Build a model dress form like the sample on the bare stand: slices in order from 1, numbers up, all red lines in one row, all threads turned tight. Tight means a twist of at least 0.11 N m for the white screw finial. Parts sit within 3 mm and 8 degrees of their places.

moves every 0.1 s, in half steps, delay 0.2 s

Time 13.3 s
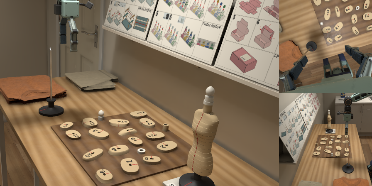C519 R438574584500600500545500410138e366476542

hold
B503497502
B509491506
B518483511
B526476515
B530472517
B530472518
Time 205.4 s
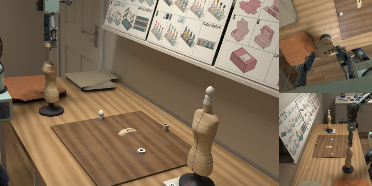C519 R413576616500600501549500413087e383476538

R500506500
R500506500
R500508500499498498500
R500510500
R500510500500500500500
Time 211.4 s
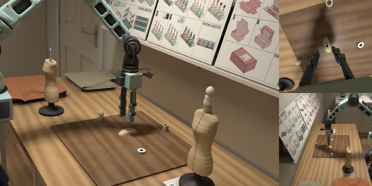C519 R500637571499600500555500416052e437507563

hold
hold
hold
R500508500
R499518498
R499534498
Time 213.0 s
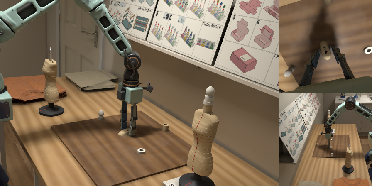C519 R501650571500600500555500416051e443514564

hold
hold
hold
hold
hold
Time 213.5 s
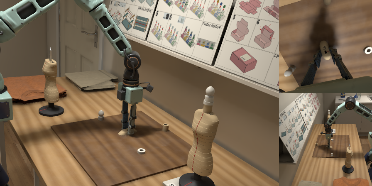C519 R501650571500600500555500416034e443514564

R500496500
R497486500502502499500
R490458503502510499500
R481430508500520500500
R467408514500530500500
R457396517500538500500
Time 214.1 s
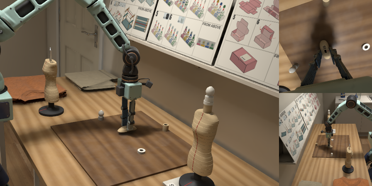C519 R499641571500600500548500412032e437508563

R450396518500542500500
R444398520500542500500
R438402522498542501500
R437406523500540503500e416454486
R433410526500540503500
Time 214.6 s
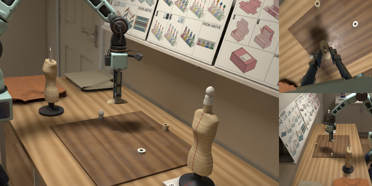C519 R485613577502600501511500401032e414490561

R432416527500540503500
R430420529498540501500
R426422529500540503500
R424428531500540503500
R424434531498538504500
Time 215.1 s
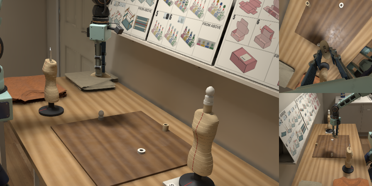C519 R466589585502600501474501404032e394479550

R423440535498538504500
R421444539500538503500
R419450540500536503500
R415456541500536503500
R411466547501538502500
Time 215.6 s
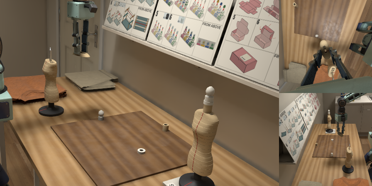C519 R445573594501600500442500419032e385475535

R410474551500538500500
R411490555500536503500
R416506558501532502500
R431520554501526502500
R452528542501516502500
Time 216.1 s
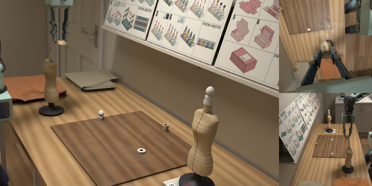C519 R421568609501600499418500443032e383475533

R472528528501508502500
R484524518
R493514511
R497506505
hold
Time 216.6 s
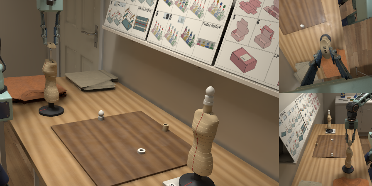C519 R413575616500600500414500450032e381476539

hold
hold
R502502499
R502504499500498500500
R500506500
R500508500
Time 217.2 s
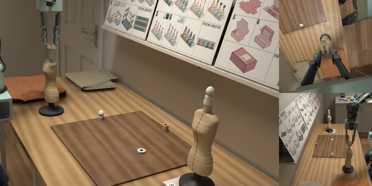C519 R413575616500600500414500449032e381476539

R500510500
R500512500
R499512498
R500512500
R500510500
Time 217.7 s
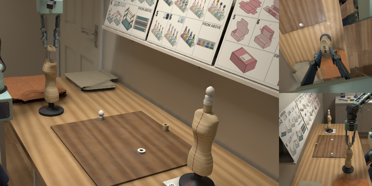C519 R413578616500600500414500449032e381476540

R500510500
R500508497
R500506497
hold
hold
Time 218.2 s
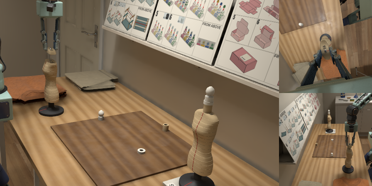C519 R413580617500600500414500449032e381476541

hold
R500508497
R500516497498500501500
R500532497
R500546497
R502544499
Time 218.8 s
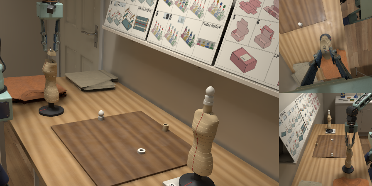C519 R413584617500600500414500449031e381476543

R500532497
R500520497
hold
R499506498
hold
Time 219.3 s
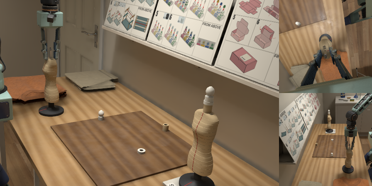C519 R413590617500600500414500449031e381477547

hold
R500500500500500500500
hold
hold
hold
R500500500500500500521
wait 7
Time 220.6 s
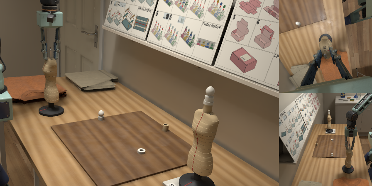C519 R413590617500600500414500449042e381477546

hold
hold
R500496500498500501500
R500486497
R505458491
R512430483500502500500
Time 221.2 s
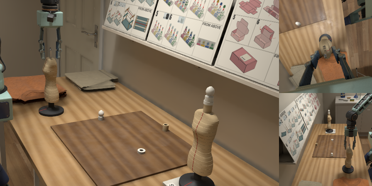C519 R413589616499600499414499449052e381477546

R525422467501504502500
R539426453501506502500
R560446441501510502500
R576472438503512503497
R592496443503514503500
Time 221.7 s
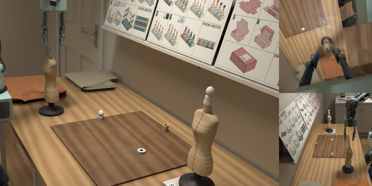C519 R422570606499600502412500453052e383475531

R604514451504516502495
R610528461507516502500
R612538470507514502497
R609544481507514502500
R608550487508514501497
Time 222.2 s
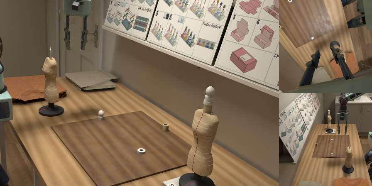C519 R450575593495600508406498465044e387476537

R609554491510514500500
R607556492511514501500
R606560494514514501500
R603562493516512500500
R600564493516512500500
